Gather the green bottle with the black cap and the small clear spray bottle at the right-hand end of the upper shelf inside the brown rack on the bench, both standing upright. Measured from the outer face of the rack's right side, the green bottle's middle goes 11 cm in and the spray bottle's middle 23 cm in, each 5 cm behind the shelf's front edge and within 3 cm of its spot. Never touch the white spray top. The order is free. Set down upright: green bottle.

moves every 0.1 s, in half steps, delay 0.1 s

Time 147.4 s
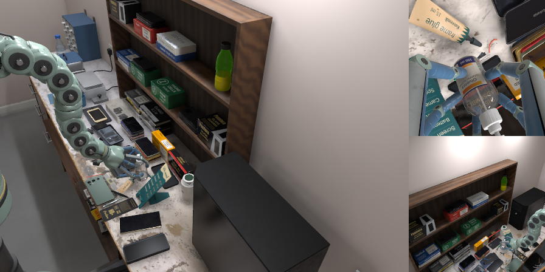C538 R441742503554575539561433543058t500465690i528491691m521529691r479528691l473491691e398630473

R500456500e500458500
R502466500e498468498
hold
hold
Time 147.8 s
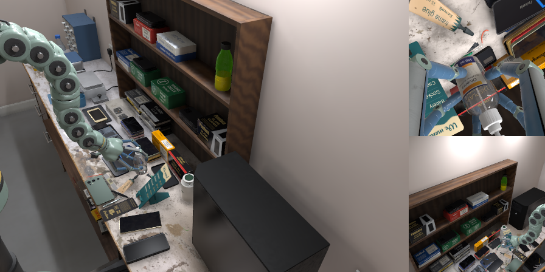C538 R441734504555574539561433543058t500465690i528491691m521529691r479528691l473491691e397623473

R496500499500500500500
hold
hold
hold
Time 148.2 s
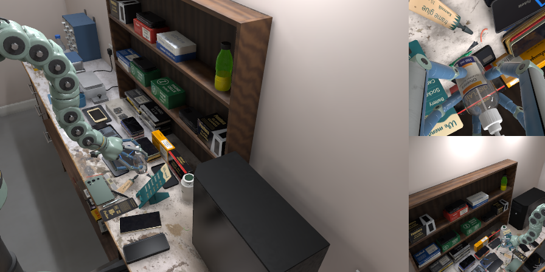C538 R441734503555574539561433543058t500465690i528491691m521529691r479528691l473491691e397623473

R504488499
R508472499
R516450500
R522432501
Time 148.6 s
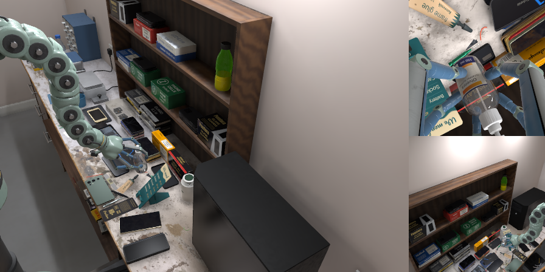C538 R442730503554575539561433543058t500465690i528491691m521529691r479528691l473491691e399617473

R526416500498500502500
R528404498
R532396499
R534394499498500502500
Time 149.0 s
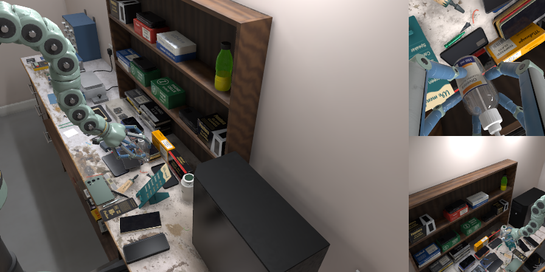C538 R447712503554575538561434543058t500465690i528491691m521529691r479528691l473491691e403598470

R532394499
R534394499
R534396499498502502500
R534394499
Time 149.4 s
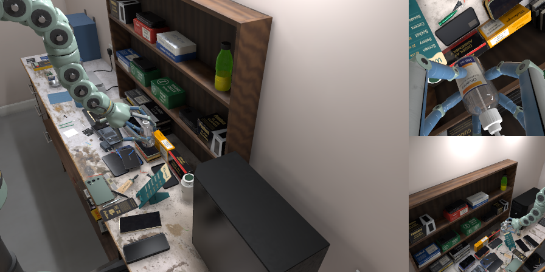C538 R453690502553576537562435544058t500465690i528491691m521529691r479528691l473491691e404576465

R530394499498502502500
R532394497
R532392499500504502500
R530396499498506502500
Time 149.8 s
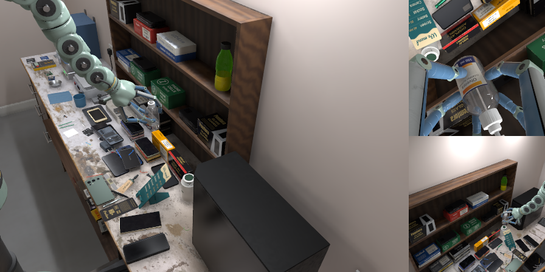C538 R459668502553577536564436544058t500465690i528491691m521529691r479528691l473491691e401557460

R533392501498506500500
R535392501498508500500
R532394499498510502500
R530398499498512502500t500506499i484506495r510487496
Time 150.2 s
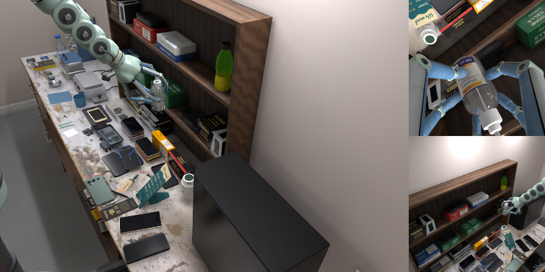C538 R466646501553578532567438541058t500465690i528491691m521529691r479528691l473491691e396540459

R537396506500512500500
R542404510500512500500
R543420514500508500500
R539438516500506500500
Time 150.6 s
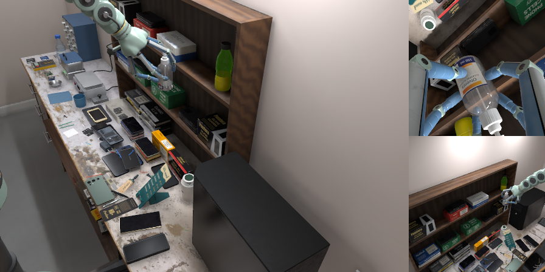C538 R474625502555579528570438535058t500465691i528491691m521529691r479528691l473491691e394531461

R532456513
R524474510
R511488504
hold
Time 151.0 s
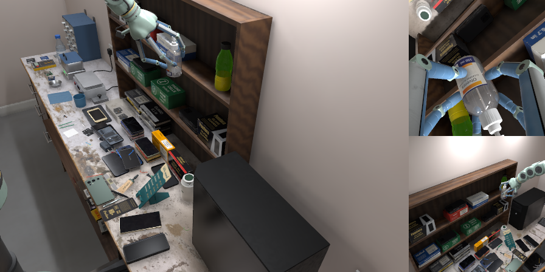C538 R480617505555579526571439534058t500465691i528491691m521529691r479528691l473491691e395530462

hold
hold
hold
R511500506
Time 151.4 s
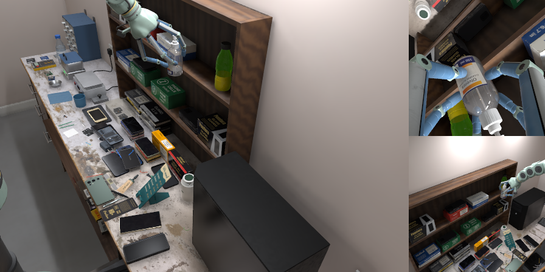C538 R480617505556579527571438534058t500465691i528491691m521529691r479528691l473491691e395530462

R526502512
R546504521
R557508528
R566510534
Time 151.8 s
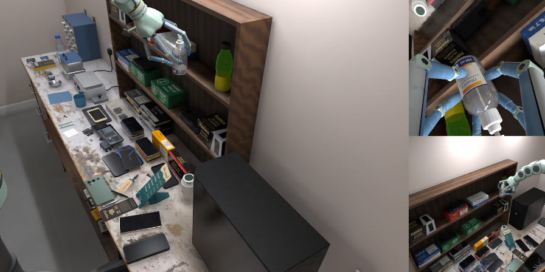C538 R487618508555579526571439534058t500465691i528491691m521529691r479528691l473491691e402536465

R568510536
R562508533
R553510528
R539514518
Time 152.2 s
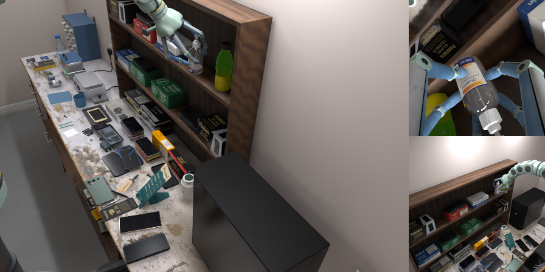C538 R500619515555580526572440534058t500465691i528491691m521529691r479528691l473491691e413551469

R522522509
R509518505
hold
R500502500
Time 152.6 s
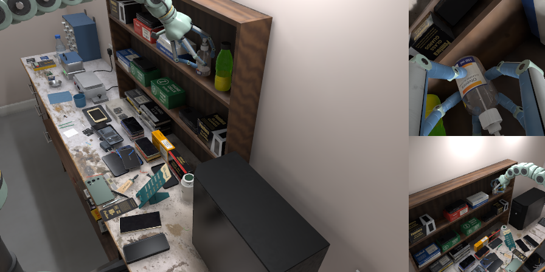C538 R505623517555579527571439534058t500465691i528491691m521529691r479528691l473491691e415556470

hold
R500500500i484506495r511487495
Rt500505499i488504497m493490497r508490497l512504497
Rt500502500i496502499m498497499r503497499l504501499
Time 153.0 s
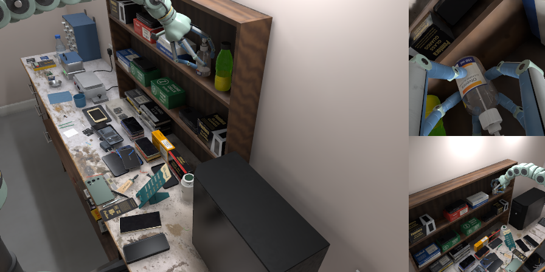C538 R504623517556579527571438534058t500465691i528491691m521529691r480528691l473491691e415556470

Rt500499500i501500500m500501500r500501500l499500500
Rt500499500i501500500m501501500r499501500l499500500
Rt500498500i502500500m501501500r499501500l498500500
Rt500498500i502499500m501502500r499502500l498499500
